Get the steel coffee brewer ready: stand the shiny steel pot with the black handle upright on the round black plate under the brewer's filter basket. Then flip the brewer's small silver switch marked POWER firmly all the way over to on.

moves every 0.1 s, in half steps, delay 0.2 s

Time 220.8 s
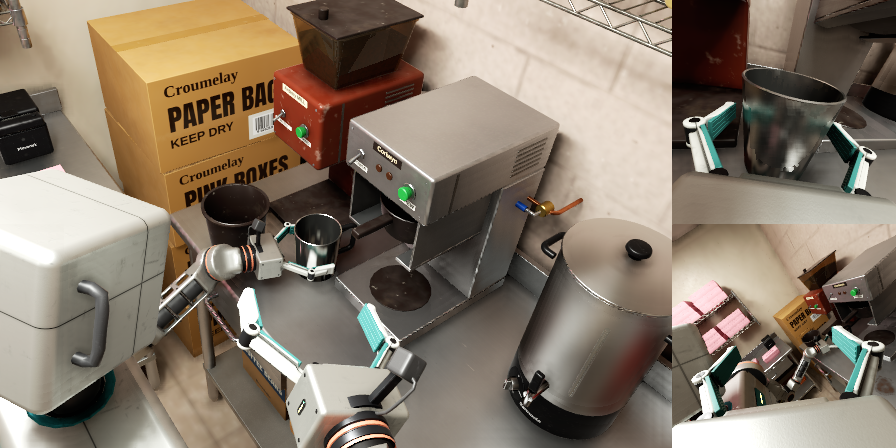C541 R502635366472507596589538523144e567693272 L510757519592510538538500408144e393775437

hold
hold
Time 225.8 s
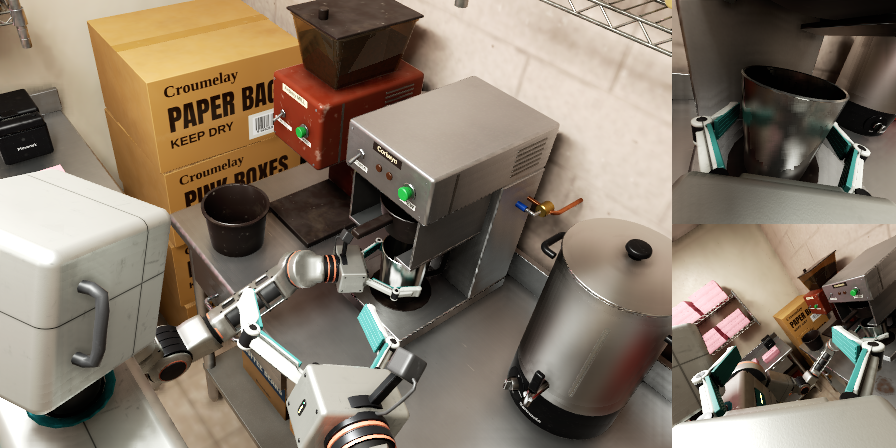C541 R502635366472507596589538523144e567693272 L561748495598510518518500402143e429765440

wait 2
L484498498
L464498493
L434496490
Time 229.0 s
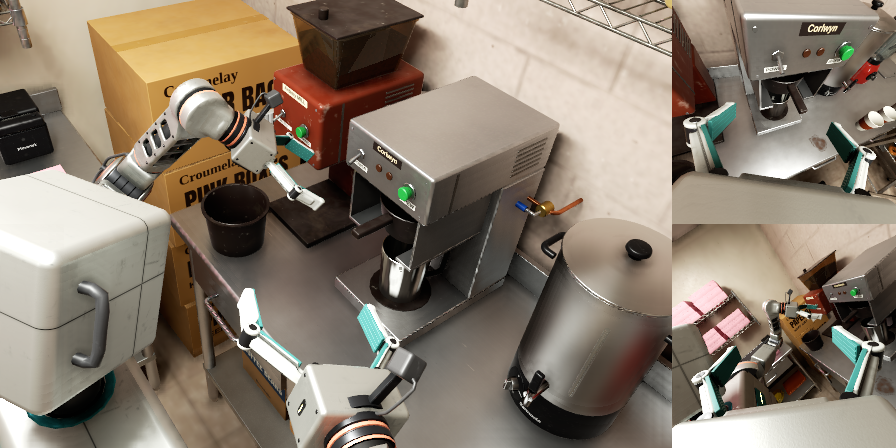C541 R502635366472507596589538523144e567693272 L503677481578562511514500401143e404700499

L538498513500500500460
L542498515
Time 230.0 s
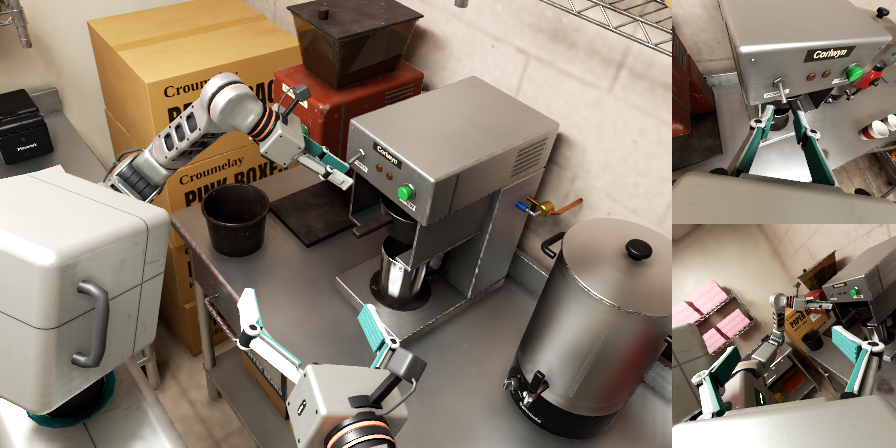C541 R502635366472507596589538523144e567693272 L516676486578562511514500401022e411697499

L498464500
L500458502
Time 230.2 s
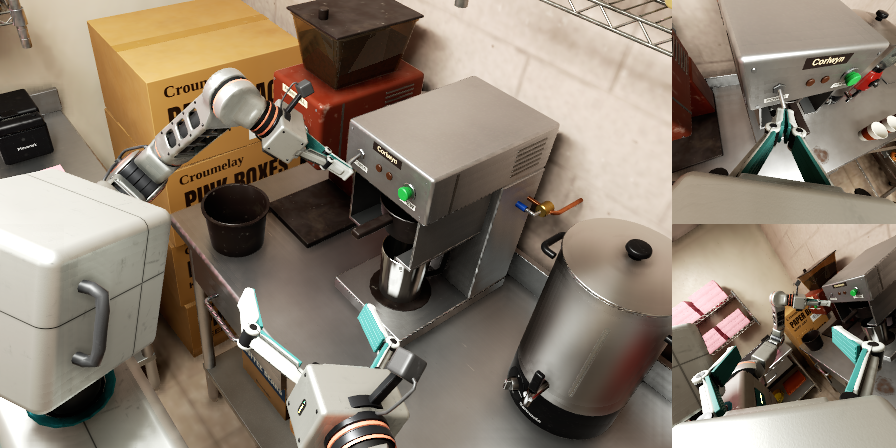C541 R502635366472507596589538523144e567693272 L517673486578562511514500401000e412695499

L506458506
L510462508
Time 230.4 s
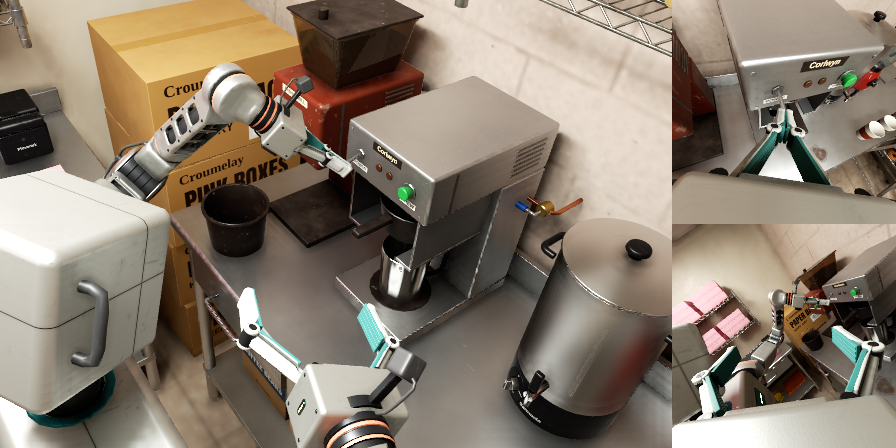C541 R502635366472507596589538523144e567693272 L516671486577563510514499401000e412693499

L510474508
hold
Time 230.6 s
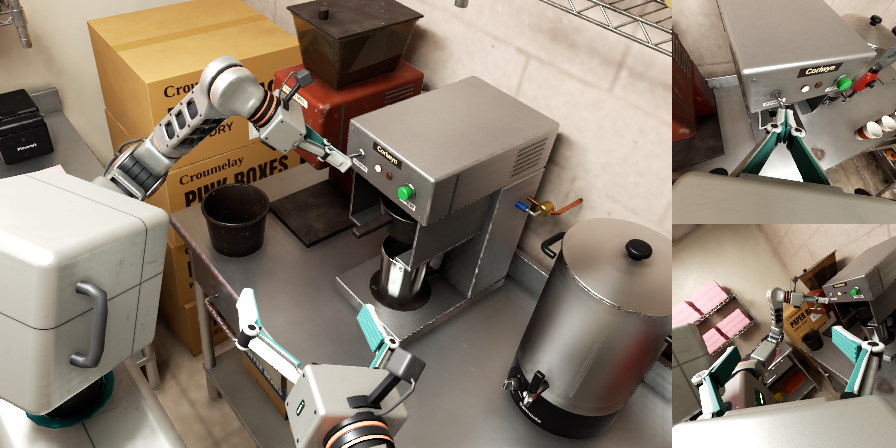C541 R502635366472507596589538523144e567693272 L516668486577562510514499401000e413691499

hold
hold
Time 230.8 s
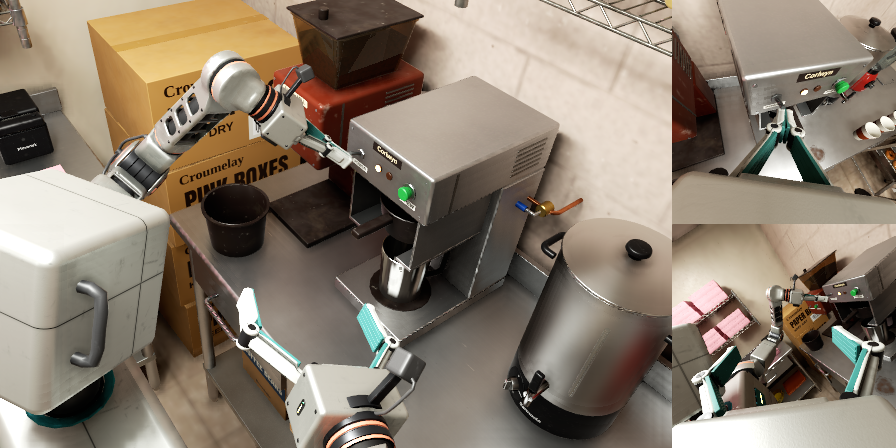C541 R502635366472507596589538523144e567693272 L516667486577563510514499401000e414689498

L492488500502500494540
L474490491502500494540
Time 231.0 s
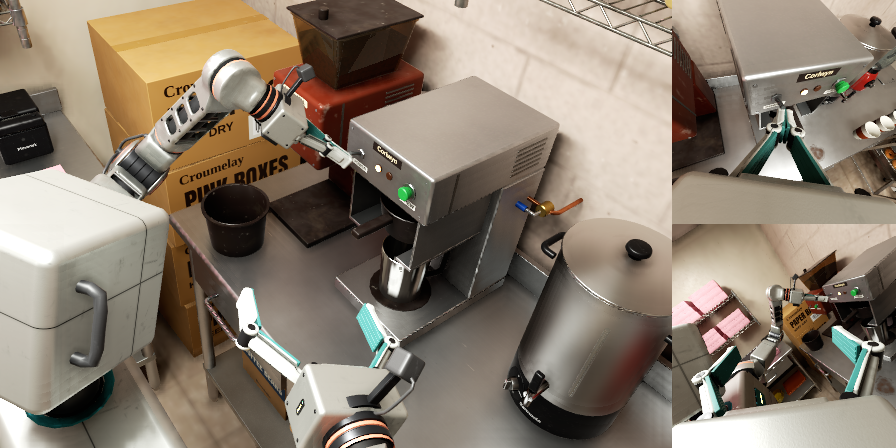C541 R502635366472507596589538523144e567693272 L516667486577564510514499401000e414689498

L445492474502500496540
L415494458502500500540
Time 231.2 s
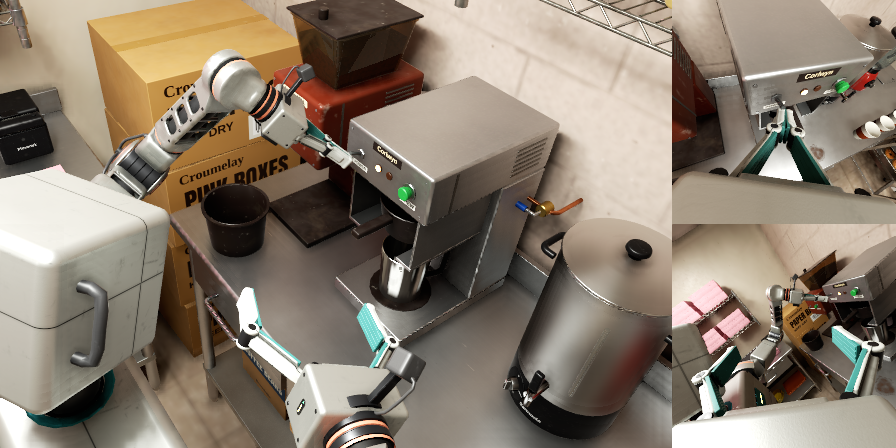C541 R503635366472507596589538523144e567693272 L516667486577563510513499401000e414689498

L402500439500500504540e450496511
L406500435500502506540e454490509
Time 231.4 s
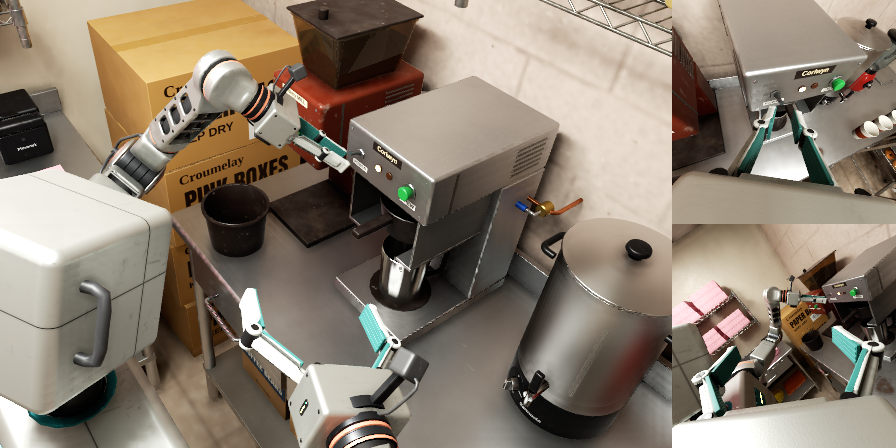C541 R503635366472507596589538524144e567693272 L512665484578562510513500401041e411689499

L424500442500502506540e470490505
L441498456500502506540e478486503
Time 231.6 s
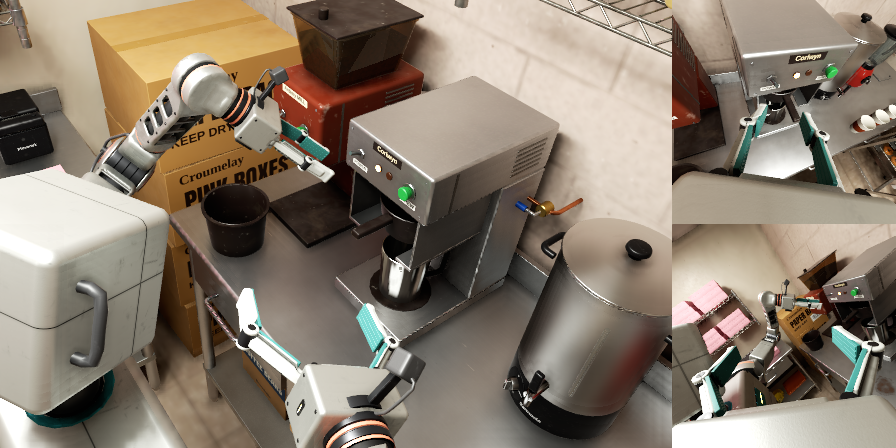C541 R502635366472507596589538524144e567693272 L504665479577562511514500401070e407689500

L463500475498500504540
L482500487498500502533
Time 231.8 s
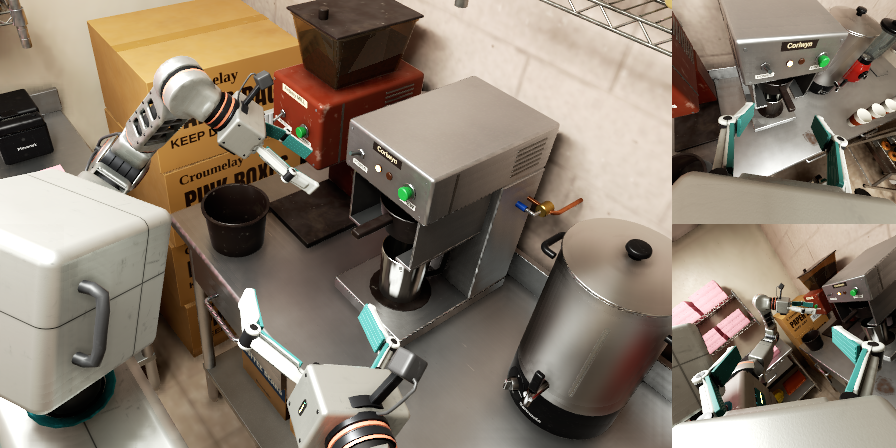C541 R503635366472507596589538524144e567693272 L498665474577563510513500401101e404688500

hold
hold
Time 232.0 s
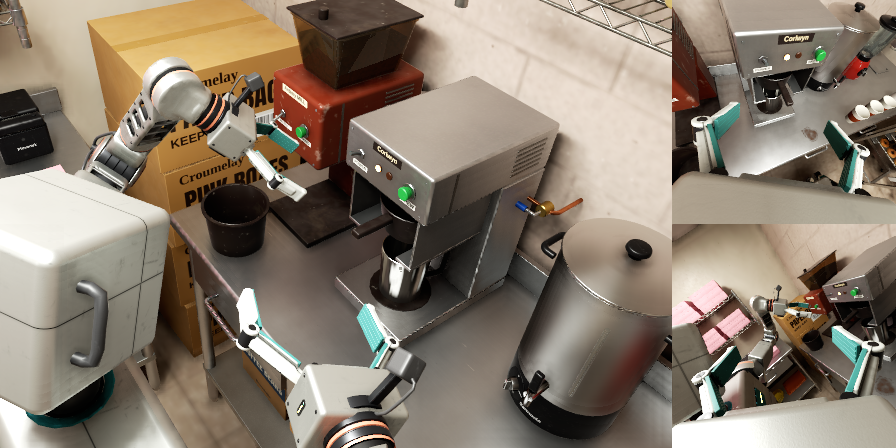C541 R502635366472507596589538524144e567693272 L495665472576564510513500401143e402687501

hold
hold
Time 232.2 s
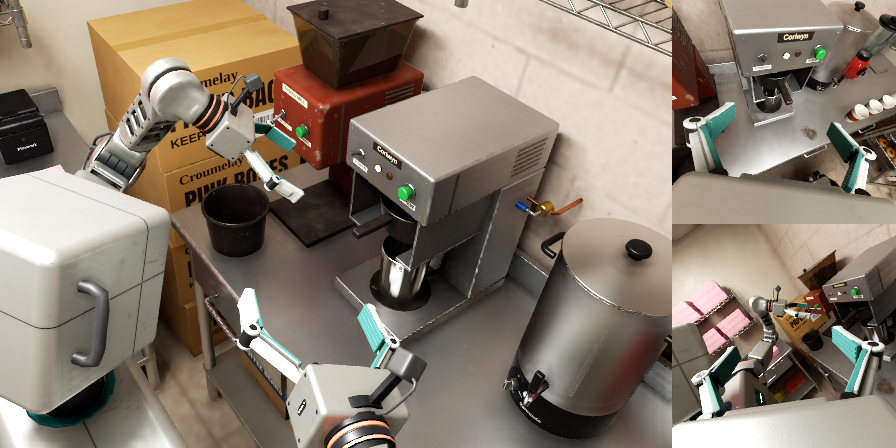C541 R502635366472507596589538524144e567693272 L494665472576564510513500401143e402687501

hold
hold
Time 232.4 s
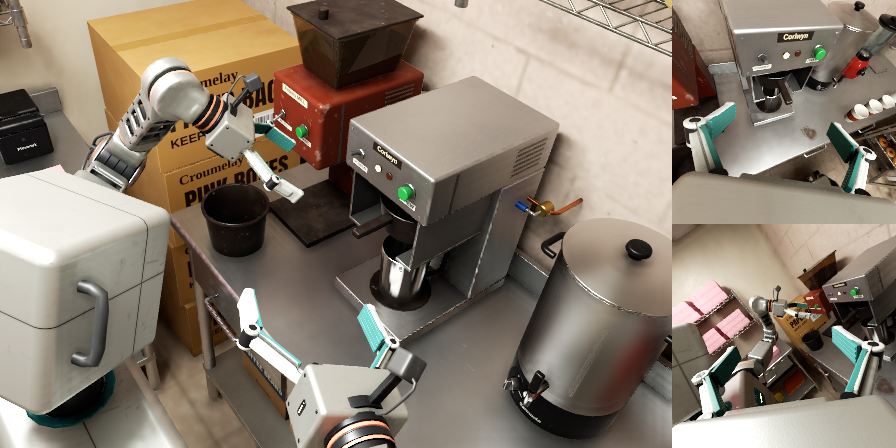C541 R502635366472507596589538523144e567693272 L494665472576564510513500401143e402687501

hold
hold
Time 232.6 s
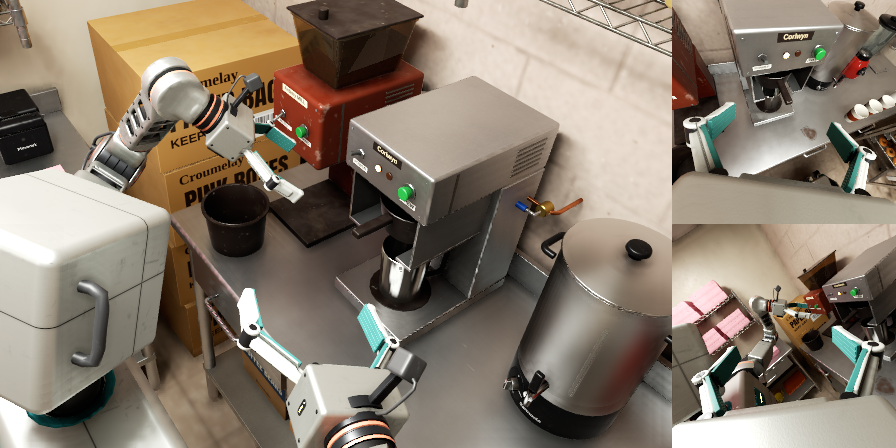C541 R502635366472507596589538523144e567693272 L494665472576564510513500401143e402687501

hold
hold
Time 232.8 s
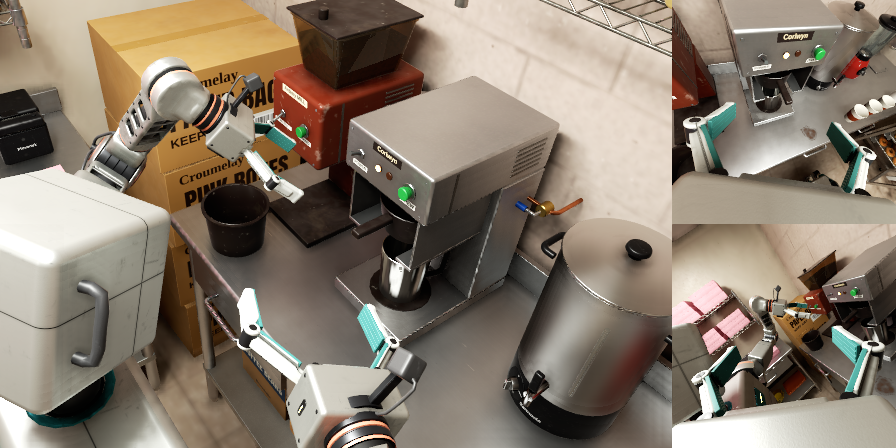C541 R502635366472507596589538523144e567693272 L494665472576564510513500401143e402687501

done
